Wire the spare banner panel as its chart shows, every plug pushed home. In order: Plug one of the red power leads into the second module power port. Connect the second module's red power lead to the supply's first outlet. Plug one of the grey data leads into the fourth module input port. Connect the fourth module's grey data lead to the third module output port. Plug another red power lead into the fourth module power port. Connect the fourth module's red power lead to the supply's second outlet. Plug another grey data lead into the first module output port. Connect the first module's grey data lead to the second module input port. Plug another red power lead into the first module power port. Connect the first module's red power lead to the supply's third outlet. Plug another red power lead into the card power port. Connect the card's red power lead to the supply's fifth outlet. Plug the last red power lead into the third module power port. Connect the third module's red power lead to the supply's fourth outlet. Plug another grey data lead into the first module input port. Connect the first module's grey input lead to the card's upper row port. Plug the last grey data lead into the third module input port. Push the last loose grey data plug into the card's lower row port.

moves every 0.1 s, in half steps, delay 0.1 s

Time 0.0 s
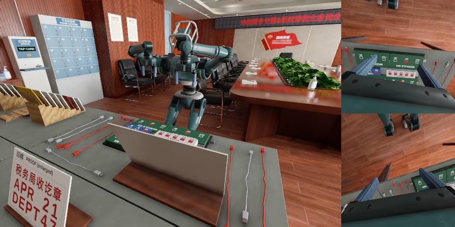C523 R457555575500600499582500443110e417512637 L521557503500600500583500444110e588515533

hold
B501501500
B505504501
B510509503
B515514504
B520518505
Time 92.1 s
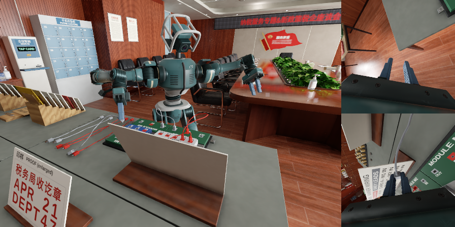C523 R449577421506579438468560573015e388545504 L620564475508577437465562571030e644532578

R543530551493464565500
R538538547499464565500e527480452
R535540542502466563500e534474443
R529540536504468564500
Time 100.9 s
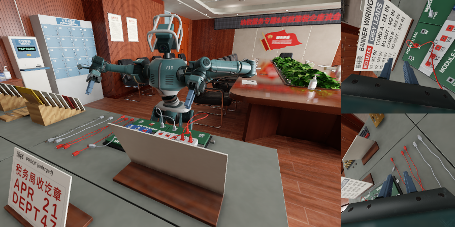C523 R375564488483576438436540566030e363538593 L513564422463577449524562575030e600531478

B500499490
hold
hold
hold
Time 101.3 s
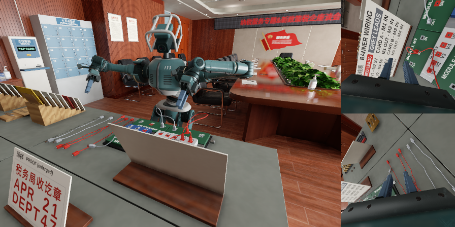C523 R373564491481577438438539568030e363538595 L508564421461577450526562574030e599531477

hold
hold
L489500501505494506503
L474500505510486509500
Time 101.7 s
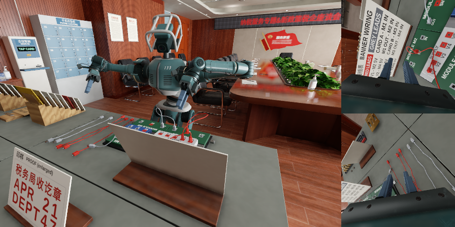C523 R373564491481577438438539568030e363538595 L508564421461577450524561576030e598531476

L452500506518476518500
L434500509526466525500
L419502511532458531500
L408500514536452534500e431452460
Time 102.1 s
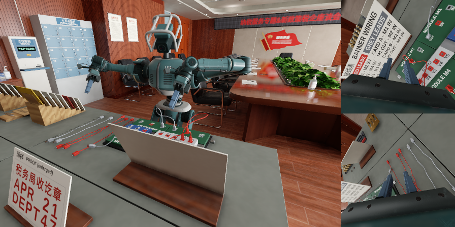C523 R373564491481577439438539568030e363538595 L493564424459579455490545589033e589523470

L406502515538450534500e425452465
L406500515540448533500
L406500515541448531500
L406500515541450531500
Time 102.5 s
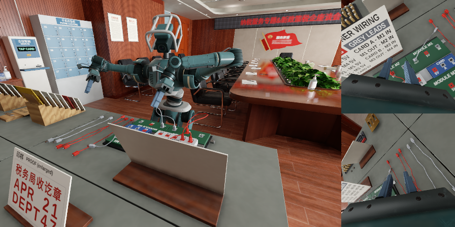C523 R373564491481577439438539568030e363538595 L473564427456581462450513586033e573515462

L406502515541448529500
L408500514542448527500e416480481
L406500515542446527500
L406504515542446525500
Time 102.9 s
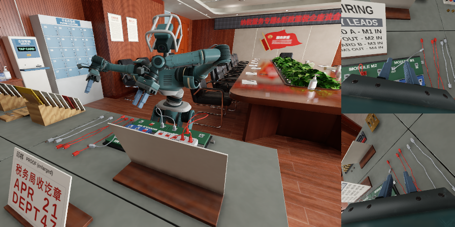C523 R373564491481577439438539568030e363538595 L453564430453583470423478559033e555511458

L408508514543448523500
L408512514543446523500
L410518515544446522500
L412526515544446520500
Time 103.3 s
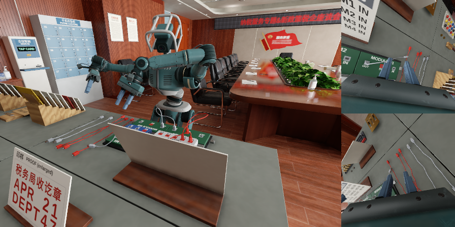C523 R373564491481577439438539568030e363538595 L436567432450584476414455521033e537512455

L416540514545446518500e420518501
L423550512545448516500
L431558513545448516500
L438566512546446514500
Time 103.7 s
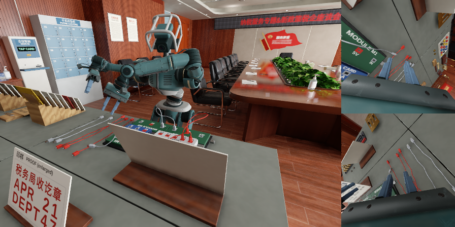C523 R373564491481577439438539568030e363538595 L419576435448584485421446471033e521518455

L443572510547446512500
L445576508547446510500
L452580508547446510500
L455582509548446508500
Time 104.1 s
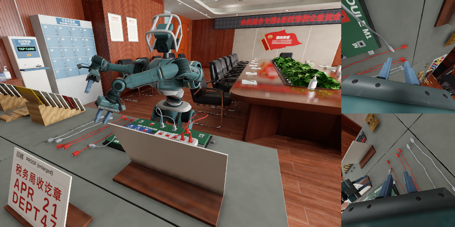C523 R373564491481577439438539568030e363538595 L407595437446584494449461423033e509530456

L460584509546446506500
L462582509546448506500
L466578509544452505500
L471566506539458503500
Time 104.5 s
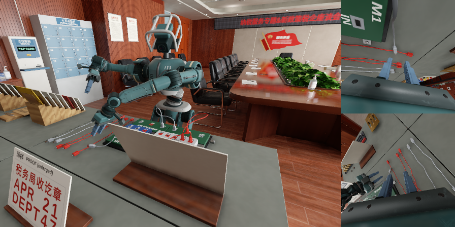C523 R373564491481577439438539568030e363538595 L400609438444583501479486403033e500544459

L480548504527468502500
L487532502518480501500
L494514500508490500500
hold
